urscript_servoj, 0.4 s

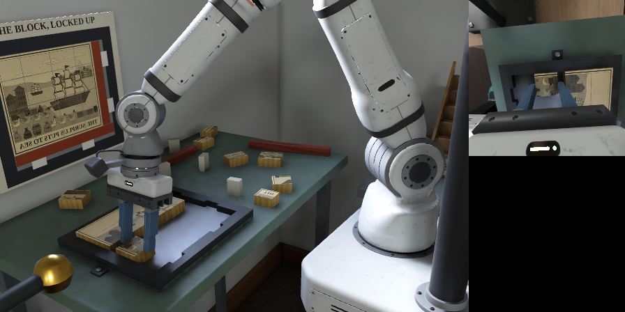R joints -47 21 114 14 39 -58, 375 384 38, -2 19 -98, 100 9 0, 45. Torso joints 359. Base. Camera -201 803 461, 60 -71 -37, -78 -63 -4
servoj([-0.8192, 0.3625, 1.9886, 0.2359, 0.6726, -1.0164])
rq_move(151)
set_torso([0.359])
set_base([0.000, 0.000, 0.0000])

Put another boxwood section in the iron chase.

servoj([-0.8192, 0.3641, 1.9887, 0.2363, 0.6709, -1.0170])
rq_move(116)
